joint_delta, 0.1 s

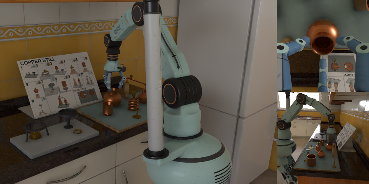R joints 12 31 87 1 56 -73, 535 -119 114, 0 0 -100, 51 86 0, 63, tips 0 -39 147, 34 20 147, -35 20 147. Torso joints 302. Base. Camera -725 958 630, 67 -68 -31, -70 -71 3

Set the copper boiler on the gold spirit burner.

R499512507500480501490t500506500i495497500m505497500 B500500500
